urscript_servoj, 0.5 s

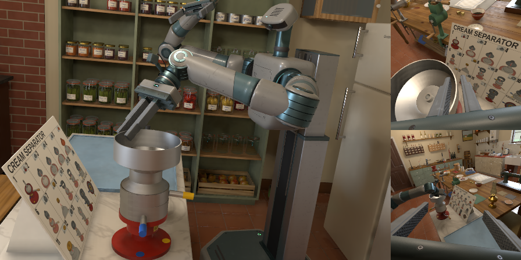R joints 94 30 -23 130 -94 91 61, 464 -52 597, 55 77 -33, 73 -63 -27, 128. L joints 94 65 -81 101 -131 85 69, 726 548 292, 61 42 -68, 56 -83 0, 22. Torso joints 644. Base. Camera 801 1526 601, -25 -93 -28, -97 23 9
servoj([1.6372, 0.5223, -0.4023, 2.2658, -1.6468, 1.5885, 1.0647]) # right
rq_move(0) # right
servoj([1.6378, 1.1269, -1.4138, 1.7668, -2.2809, 1.4788, 1.1986]) # left
rq_move(211) # left
set_torso([0.644])
set_base([0.000, 0.000, 0.0000])

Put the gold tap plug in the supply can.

servoj([1.6361, 0.5225, -0.4022, 2.2668, -1.6472, 1.5882, 1.0648]) # right
servoj([1.7198, 1.0982, -1.3906, 1.8221, -2.2008, 1.5576, 1.1644]) # left
rq_move(164) # left
set_base([0.000, 0.000, -0.0001])
